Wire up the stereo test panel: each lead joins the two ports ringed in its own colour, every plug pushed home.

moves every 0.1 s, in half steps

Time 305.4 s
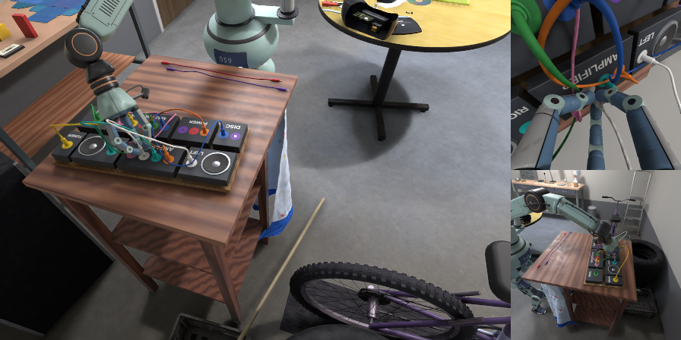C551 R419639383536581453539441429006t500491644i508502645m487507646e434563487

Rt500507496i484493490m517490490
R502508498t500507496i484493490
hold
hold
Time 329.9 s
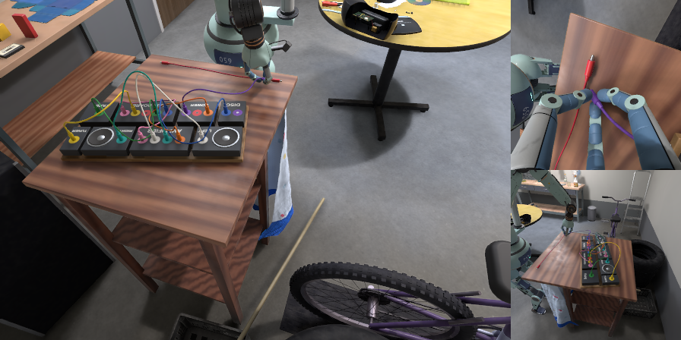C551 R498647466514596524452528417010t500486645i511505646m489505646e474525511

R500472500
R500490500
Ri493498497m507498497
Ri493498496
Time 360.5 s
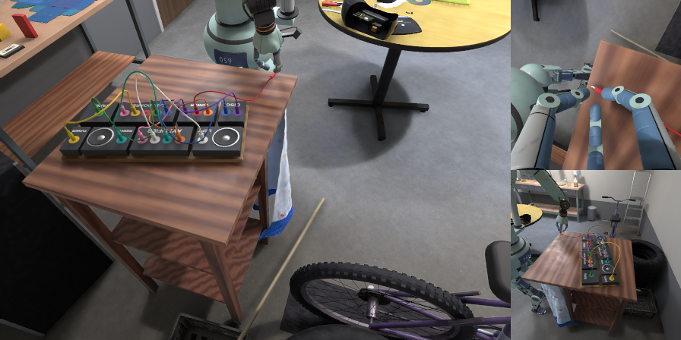C551 R506644477514596523449527418021t500481647i516509646m484509646e476520518

R491458489
R483476479502498498500
R480504473
R485526481
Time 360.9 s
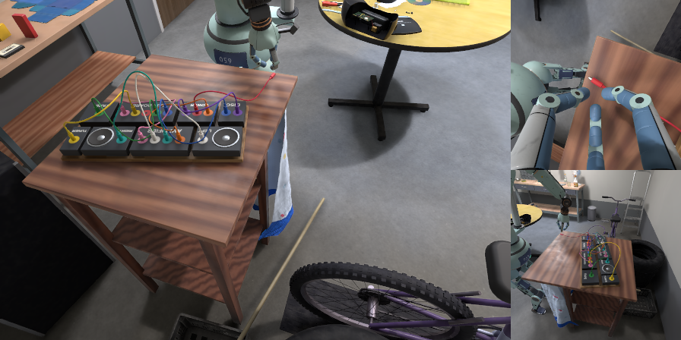C551 R503640473515596524450529418021t500481647i516509646m484509646e474520519

R495532492
R500520500
hold
R500502500
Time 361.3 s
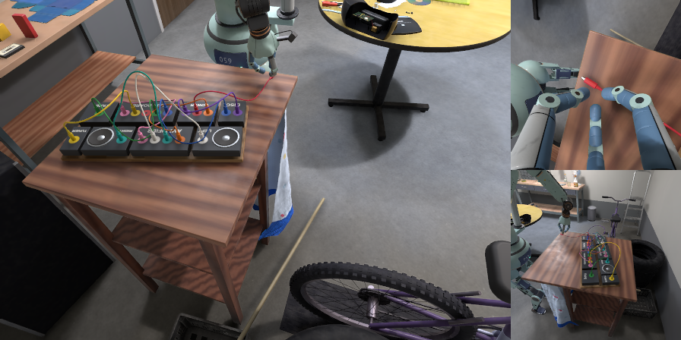C551 R502644473515596525450529418021t500481647i516509646m484509646e475522516

hold
R502502502
R507508508498498500500
R513516513
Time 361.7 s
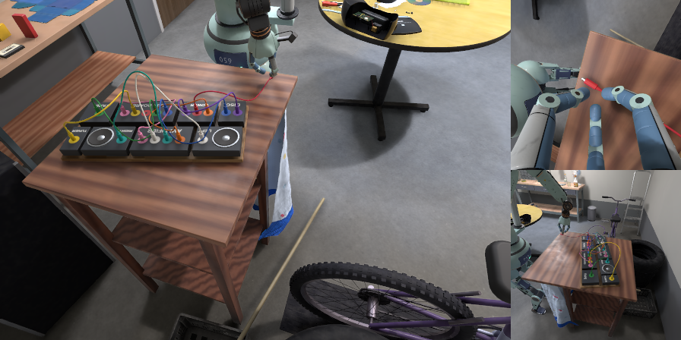C551 R503645473515596524450528418021t500481647i516509646m484509646e475522515

R511520511498498500500
R506522504
R502522500500498500500
R500520500
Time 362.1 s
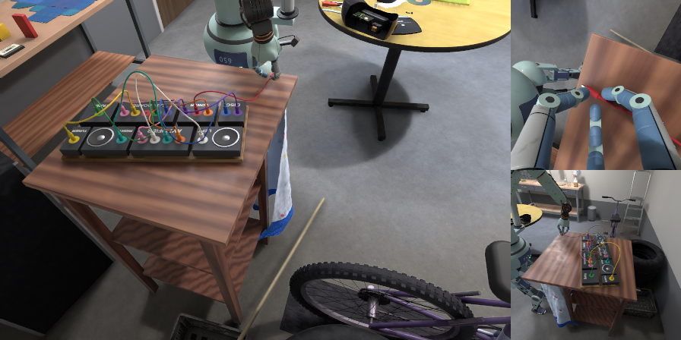C551 R505650475514596524451528417021t500481647i516509646m484509646e477524513

R502512504
R504506506
R504508508
R504508508
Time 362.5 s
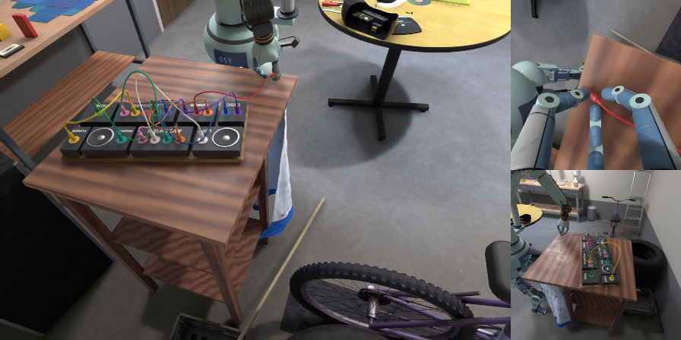C551 R505651475514596524452528417021t500482646i516509646m484509646e477524513

hold
Rt500499501
Rm500501501
Ri501500501
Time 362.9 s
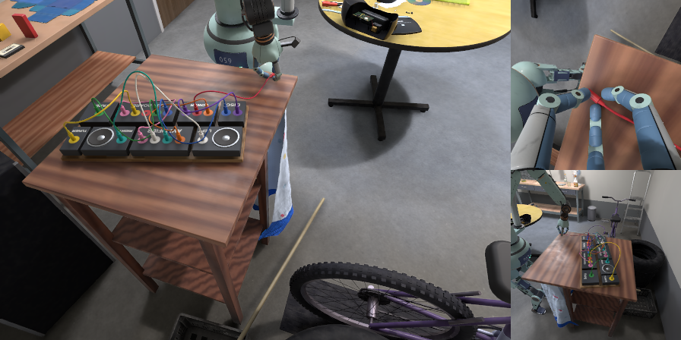C551 R505651476514596524452528417020t500483646i515509646m484509646e477524513

hold
Rt500498502
R502504502t500503501i497498500m504498500
R504504504t500504500i496498500
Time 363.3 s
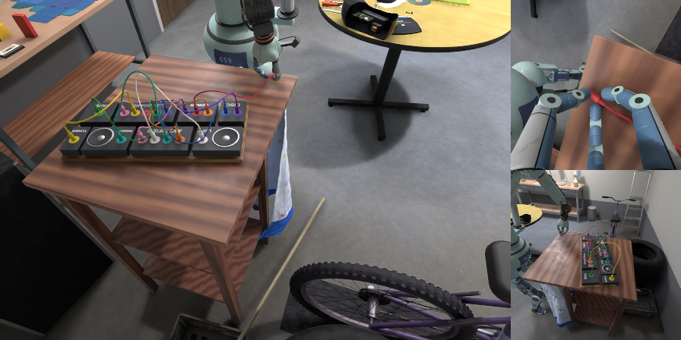C551 R506651476514596524452528417018t500484646i515509647m485509647e477524513

R504504506t500505500i496497500m505498500
R504504506t500503501i496497500m505498500
R502504506t500503501i496497500m501500500
R502504504t500503501i495498500
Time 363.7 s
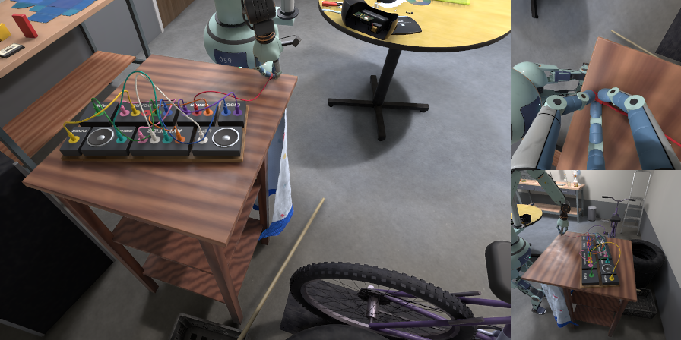C551 R506651477514596524452528417008t500490646i511506647m488507647e477523514

R502504504t500503501i499500500
R502496502500500502500t500504500
R500486500t500500499i496498498m503498499
R500472500t500503498i491495496m507495497
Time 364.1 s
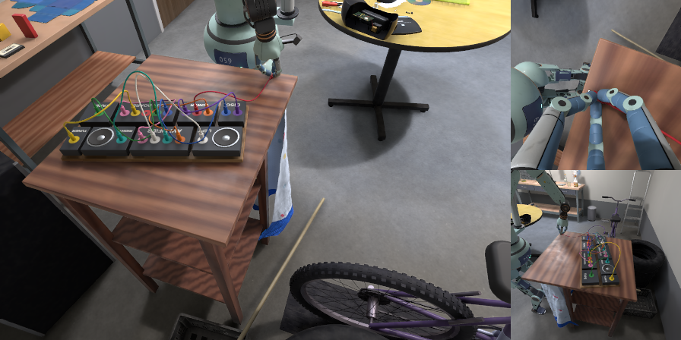C551 R506649477514596524451527417004t500494646i509505647m489507647e477522515

R500460502t500504498i490494495m509494496
R500470502m507496496
Rt500502501i497498500m503499501
R500500498
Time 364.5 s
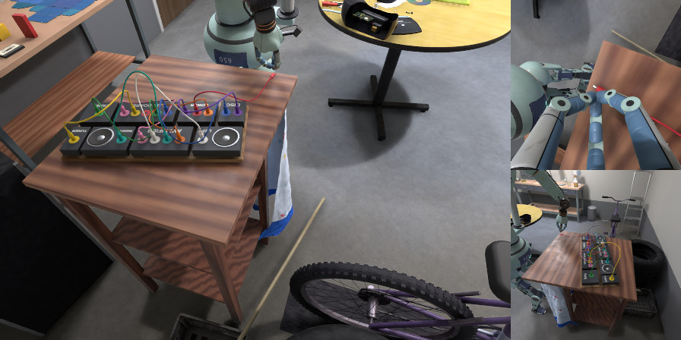C551 R506644478513596523451527417000t500494646i507504647m492505646e476520519

Rm503498501
Rt500503498i496497497m503498498
Rt500506497i493496496m506496496
Rt500504498i494497497m504497497
Rt500497499i500500498m499500498
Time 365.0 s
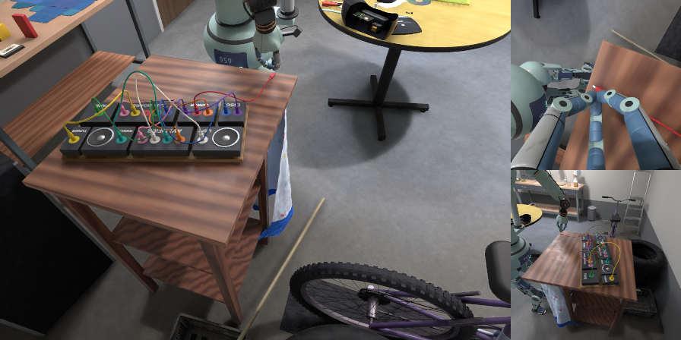C551 R506644478513596524451527417000t500494647i507505648m493505647e476520519

Rt500490499i507503499m493504499
Rt500488500i509505500m492505500
Ri508504500
hold
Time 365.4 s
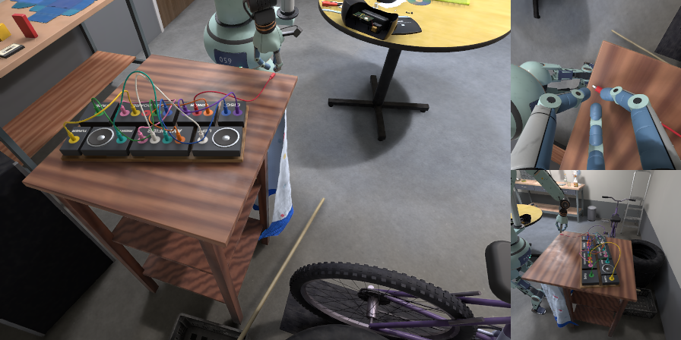C551 R506644478513596524451527417019t500482647i515508647m485509647e476520519

Rt500499500i502501500
Rm499500500
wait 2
R500502500
R500504500
R500504502
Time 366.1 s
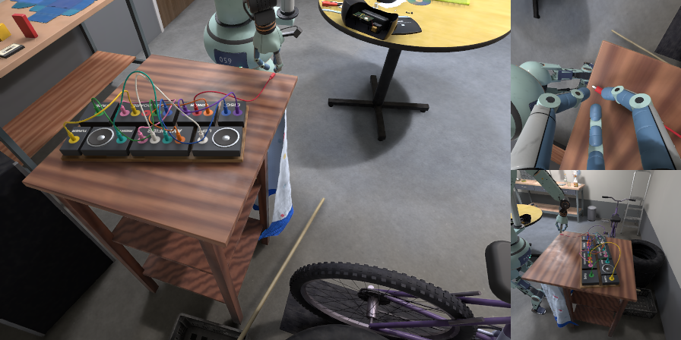C551 R506644478513596524451527417021t500482647i516509647m484509647e476520519

R500502502500500498500
hold
hold
R496476494500498500500
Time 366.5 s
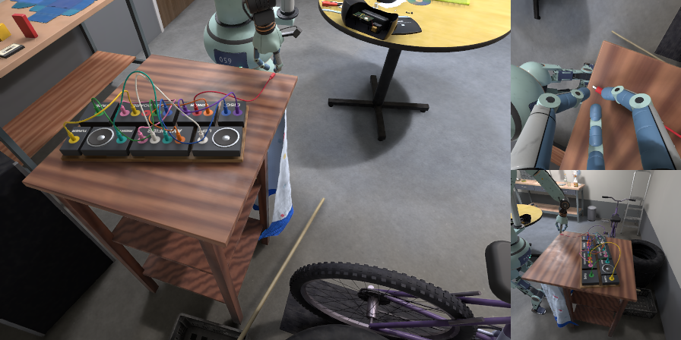C551 R506644478514596524452528417021t500482647i516509647m484509647e476520519

R493458486
R487476475
R486506469500498502500
R489526477
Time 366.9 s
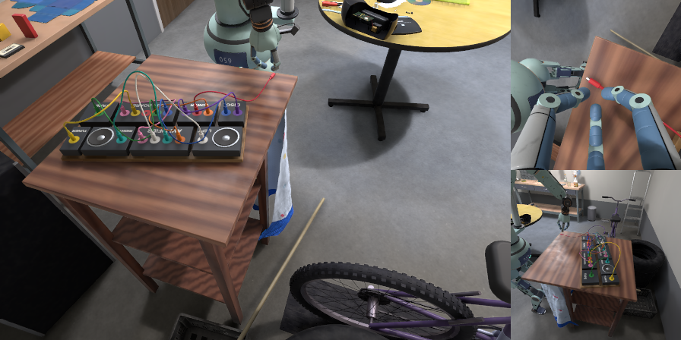C551 R504641472513596524453527416021t500482647i516509647m484509647e475520519

R495532490
R498522498
hold
hold
hold
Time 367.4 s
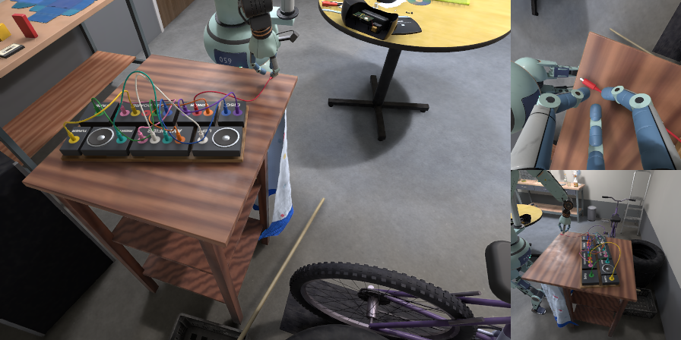C551 R503644472513596524453527416021t500482647i516509647m484509647e476522515

R505508510
R511518521500498498500
R509520517
R504520506
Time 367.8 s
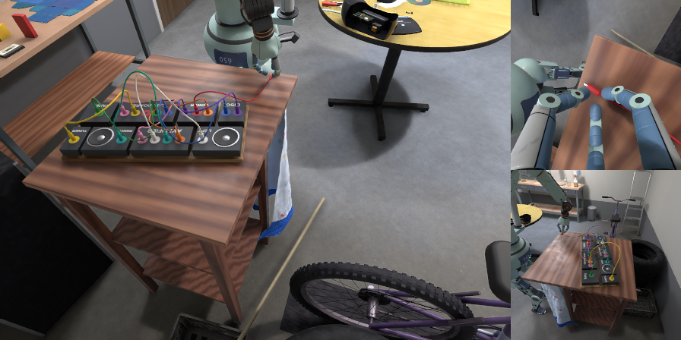C551 R505647475514596524454528416021t500482647i516509647m484509647e476523515

R500522500
R500520500
R502512504
R504504508
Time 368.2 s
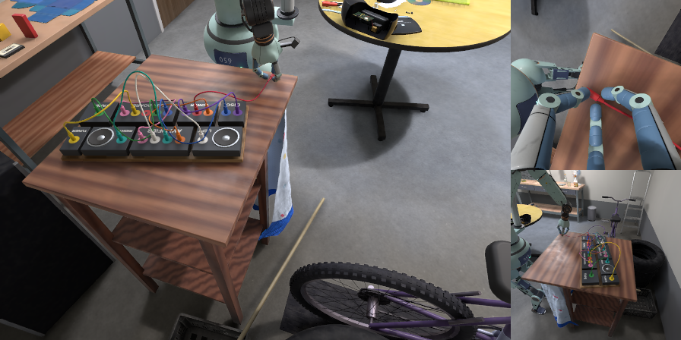C551 R505651475514596524454528416020t500482647i516509647m484509647e477524513

R505504510
R505504508
R504504506t500498501
hold
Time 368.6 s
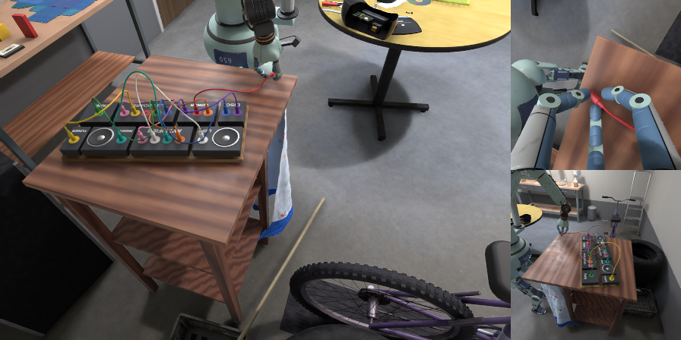C551 R506651476514596524454528416019t500483646i516509646m484509646e477524513

hold
Rt500498501
Rt500498501
Rm499501501
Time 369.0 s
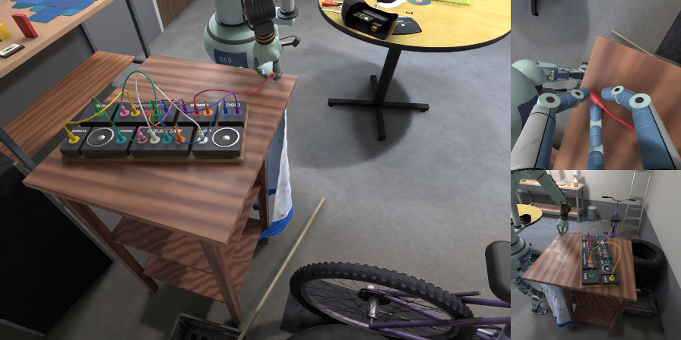C551 R506651476514596524454528416020t500482647i516509646m485509646e477524513

hold
Rm498501501
Ri498499500m502499500
R502504504t500501500i496498500m504498500
R504502506
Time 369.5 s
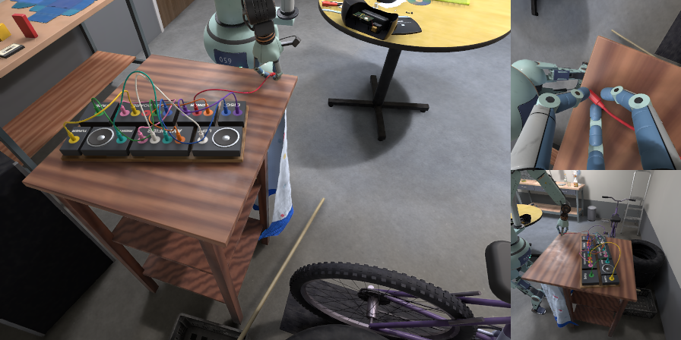C551 R506651477514596524454528416018t500481647i514508646m486508646e477524513

R504502508i496498500m504498500
R504504506i496498500m504498500
R504502504t500502499i499499499m501499499
Rt500506497i496497497m504497497
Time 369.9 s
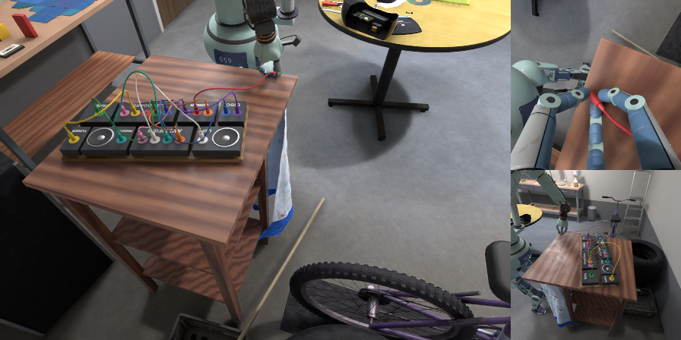C551 R506651478514596524454528416013t500482647i511506647m489506646e478523514

R502494502t500507497i495497497m505497497
R500484500i495497497m505497497
R500470500m504497498
R500458500
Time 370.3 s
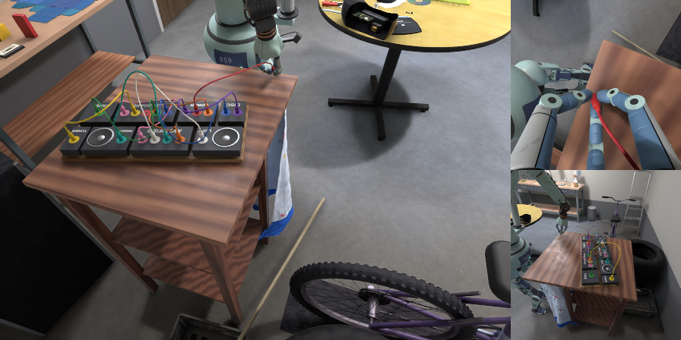C551 R507648478514596524454528416008t500485645i509505645m491506645e477522516

R500468500
R500488500
hold
hold
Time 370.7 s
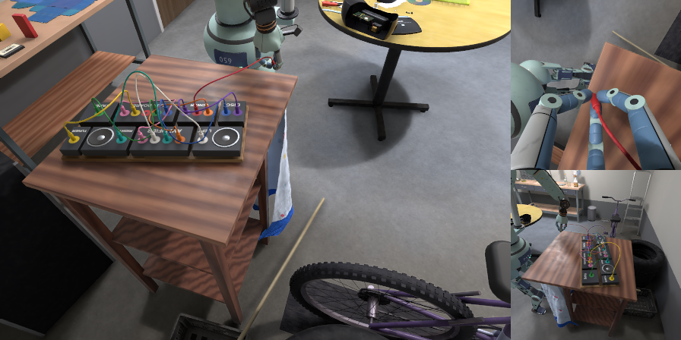C551 R507644478514596524454528416008t500485645i509505645m491506645e476520519

R486486499498492500500
R470470496494482500500t500508496i491495495m510493494
R458458491490472497500t500514493i483491489m517489488
R452456491488466497500t500516491i481490487m519488486
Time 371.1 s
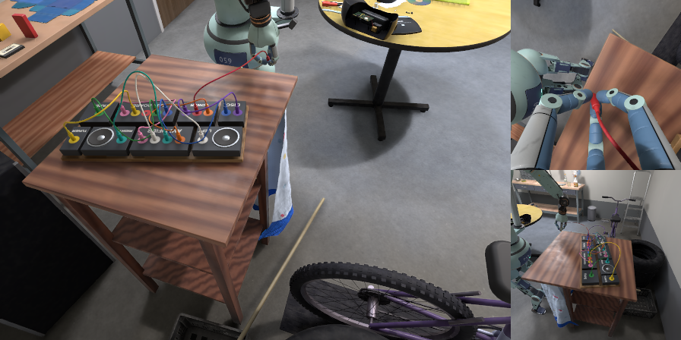C551 R501638477512597521465524410006t500486645i508504644m492505645e473517524

R445464489488466497500
R441472488488466499500
R437478488488464499500i483490488
R434482490488464497500
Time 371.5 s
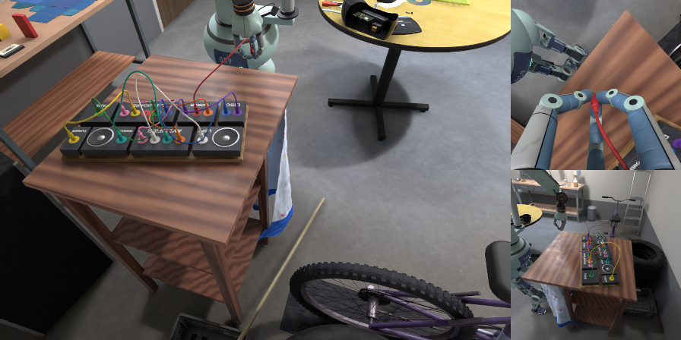C551 R488631474509598515491516402005t500486645i508504644m492505644e469514531

R430482490488464497500
R428484492488466499500
R427486489488466499500
R427488487488464499500
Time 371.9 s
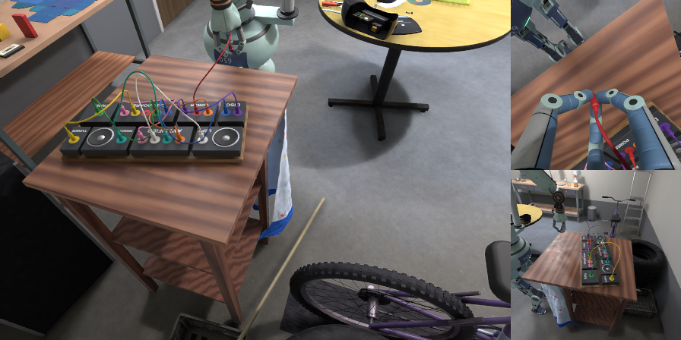C551 R472628472508599508517506402005t500486645i508504644m492505644e465512536

R425488485486464499500
R425488485486464499500
R427490483488464497500
R429494482488464497500
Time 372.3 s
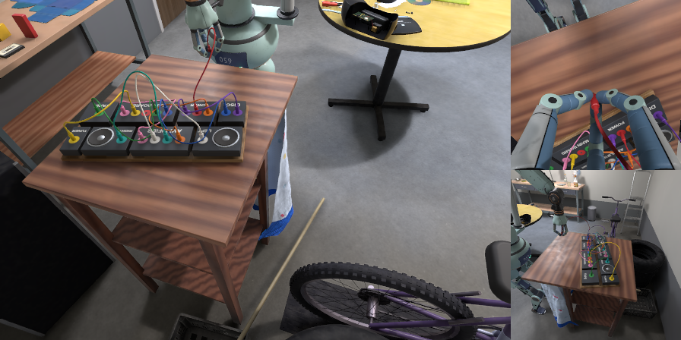C551 R456625469509600500544496410005t500486645i508504644m492505644e463512538

R431496478488466499500
R437496474488466499500
R440498468488468499500
R440500462490474499500
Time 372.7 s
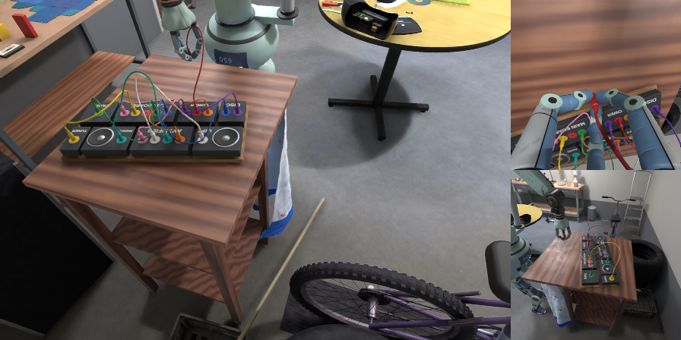C551 R441624463512599494565488425005t500486645i508504644m492505644e459513534

R439502454494484500500
R437508446m517487487
R439514442
R443516442
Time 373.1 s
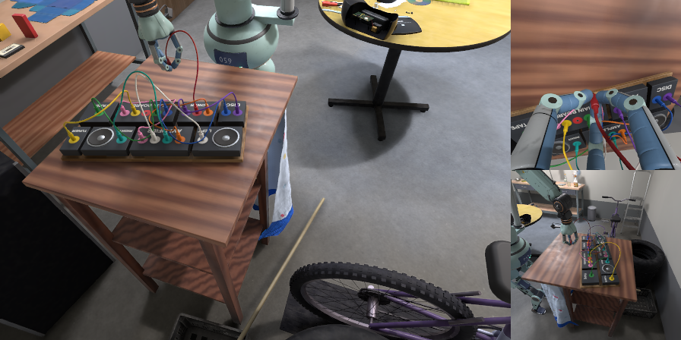C551 R427626452513599493570486430005t500486645i508504644m492504644e452519523

R446518441
R448522441
R452524439
R458526437
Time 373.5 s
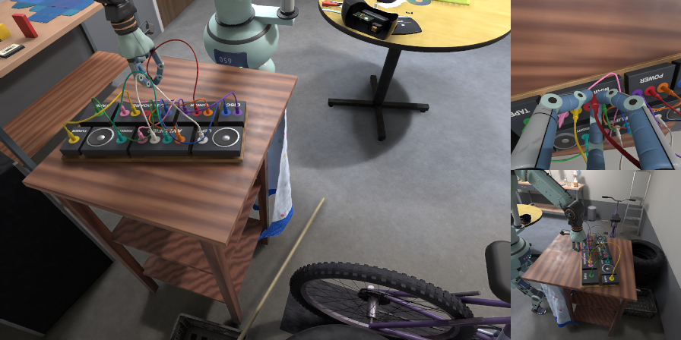C551 R417630440513599493570486430005t500486645i508504644m492504644e445529511

R469528442i481490486m519489486
R483528449
R492522459
R498518470
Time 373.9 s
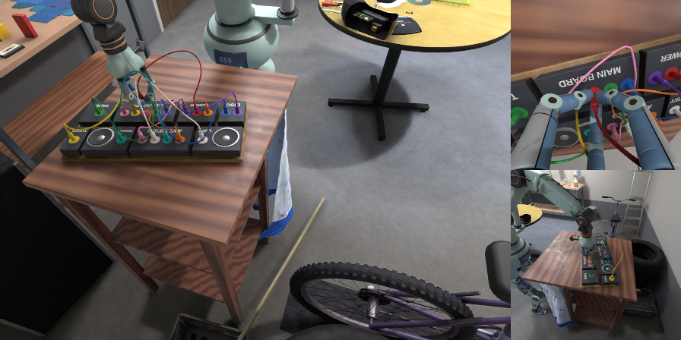C551 R411636428513599493570486430005t500486645i507504644m492505644e440539502

R501510484
hold
hold
hold
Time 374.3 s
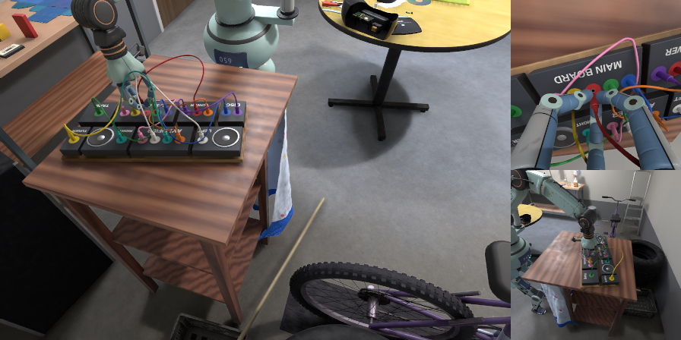C551 R411638425512599492570486430005t500486645i507504644m492505644e440540500

hold
hold
R500504498500490502500
R500508496502480504500
R502510496502476504500
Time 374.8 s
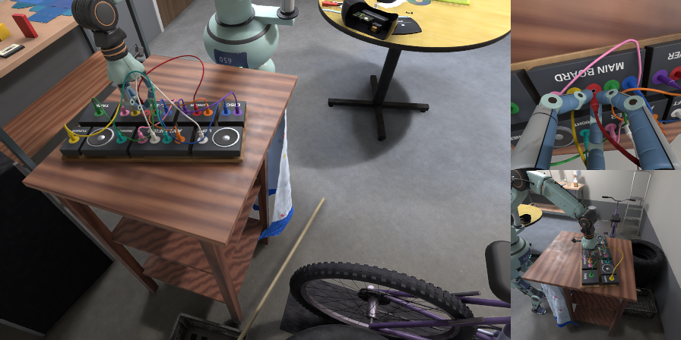C551 R411638425511599493574487434005t500486645i507504644m492505644e440541500

R502508496502476502500
R502504498502484502500
hold
R500500500
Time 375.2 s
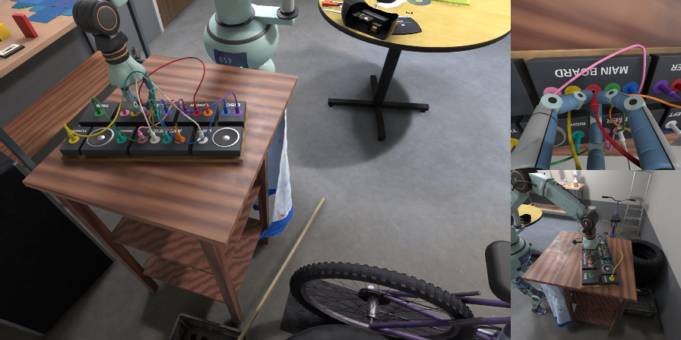C551 R411639424510599496583489445005t500486645i507504644m492505644e440542498

hold
hold
R502502500
R502502500498502500500
R502504500
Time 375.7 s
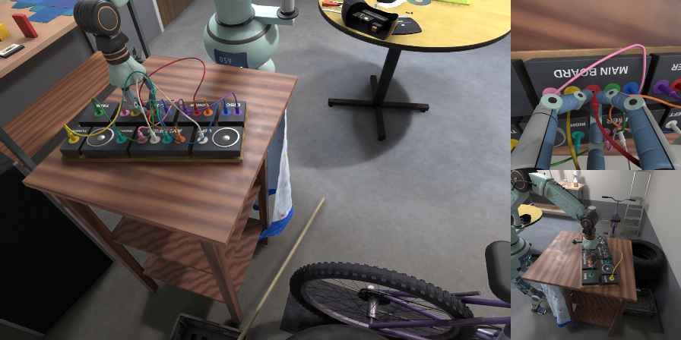C551 R411640424510599495582489444005t500486645i507504644m492505644e440542499

R500506500
R500508498
R500508498
R500510500
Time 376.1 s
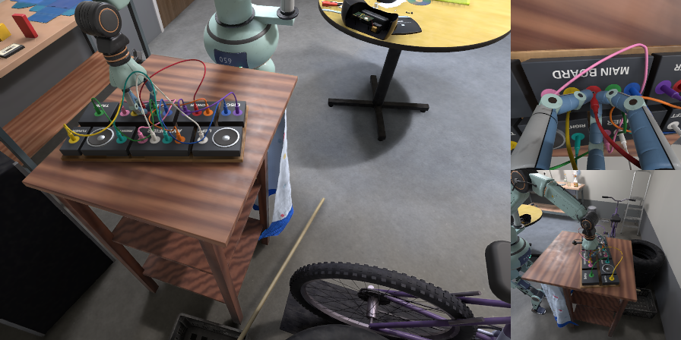C551 R411641424510599495582489444005t500486645i507504644m492505644e440543498

R500510500
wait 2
R500508500
Rt500517491i481489486m520488486
R500512500502498502500i480488486m520488485
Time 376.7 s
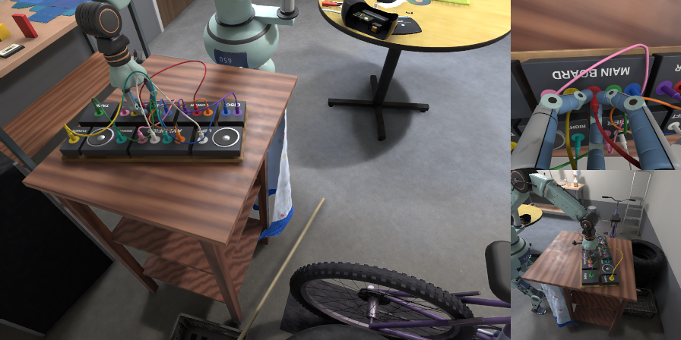C551 R411641424510599495582489444004t500487645i507504644m493505644e440543498

R500514500i480488485
Rt500517490
hold
hold
hold
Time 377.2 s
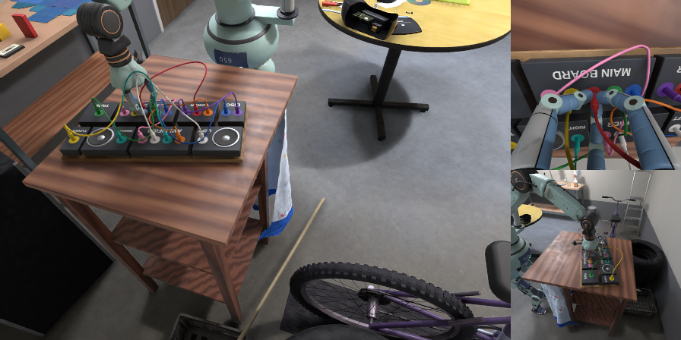C551 R411642424509599495583490445004t500487644i507504644m493505644e440543498

R500514500t500519489i478487483m522486483
R500516500500500498500
Rm522486482
hold
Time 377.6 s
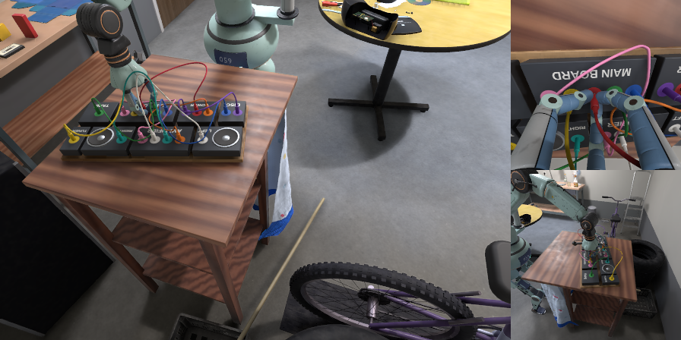C551 R411642424510599495583489445004t500487644i507504643m493505644e440543498

hold
R500508500t500517490i480488485m520488485
R500502500t500509496i491494494m509494494
R500500498t500499501i504502501m496501501
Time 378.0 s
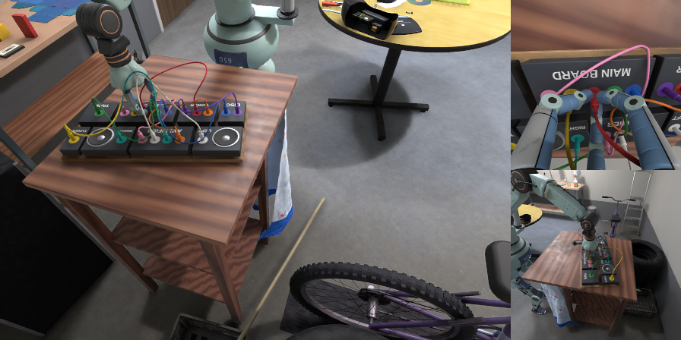C551 R411642424510599495583489445006t500486645i508505644m492505644e440543498

R500500500500500498500t500495502i508505503m492504503
R498494502494504494500t500495502i509505503m491504503
R498490502489506487500t500496501
R496486504487508485500i502501501m497501501
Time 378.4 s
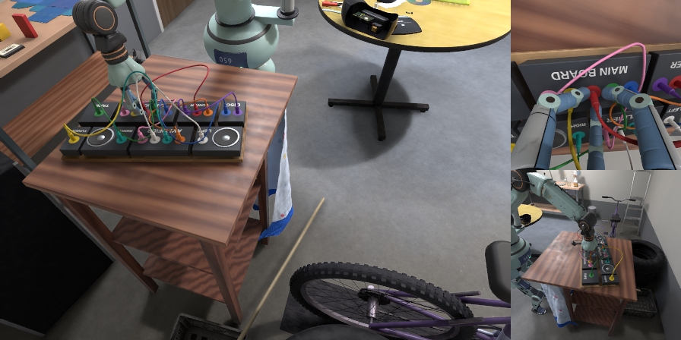C551 R411640424516598490580481443022t500481647i516509647m484509647e439542500

R496484504489508485500t500500499
R498490504493504490500t500501500
Rm501500500
hold
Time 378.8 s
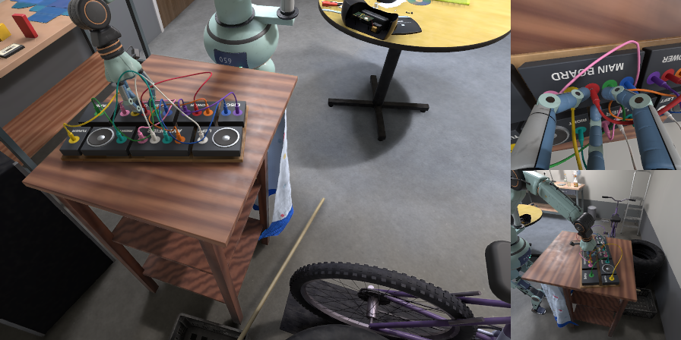C551 R411638425521597485577474442021t500482647i516509647m484509647e437540502

hold
hold
hold
Rt500505500i495497500m505497500
R498502502500500502500
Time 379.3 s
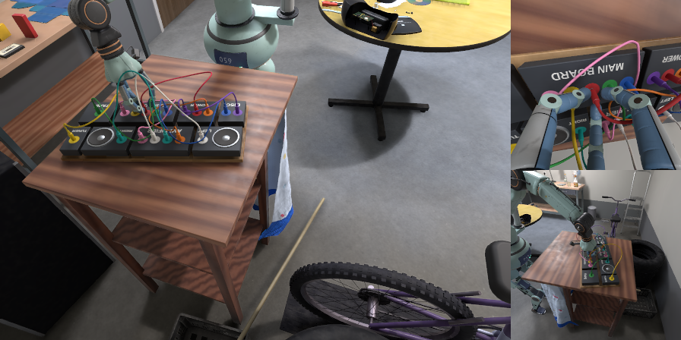C551 R411638425521597485577474442016t500484647i514508647m486508647e437540502

Rt500505500i495497500m505497500
Rt500505500i495497500m505497500
R500500502t500505500m505497500
R498500502t500501500i497499499m503498499
